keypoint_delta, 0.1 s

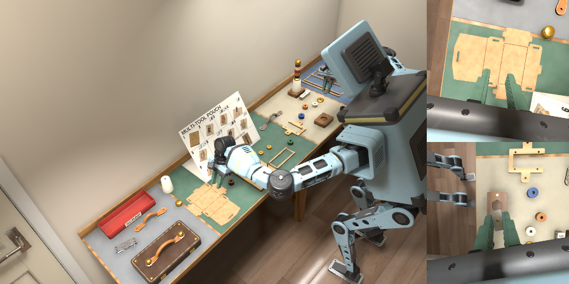R 480 1205 1624, -17 94 -28, -85 1 53, 16. L -126 1282 1087, -28 92 -26, -67 1 74, 27. Base. Camera 2213, -7 68 73, 99 11 0

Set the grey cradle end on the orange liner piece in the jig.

R499500500497501503505501498 L499501500 B499535490
